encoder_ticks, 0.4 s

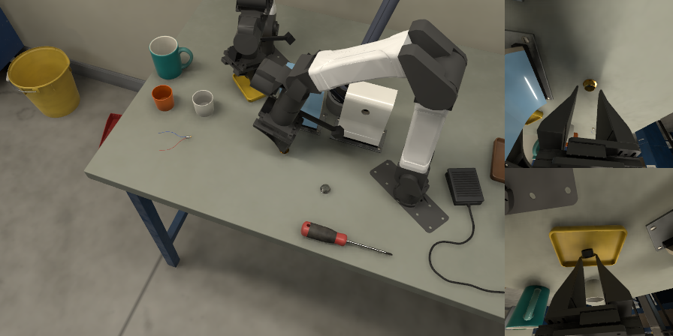R joints 45 -32 146 53 101 39, 168 -199 35, 29 1 -96, -8 100 -1, 24. L joints 60 7 118 39 92 1, 220 32 28, 17 -22 -96, 85 52 3, 36. Camera 617 497 890, -28 -45 -85, -83 56 -2
2562,1683,3713,2654,3198,2496,24,2731,2127,3395,2486,3094,2057,36

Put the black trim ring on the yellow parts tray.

2558,1690,3729,2629,3197,2492,39,2733,2133,3407,2469,3094,2060,36
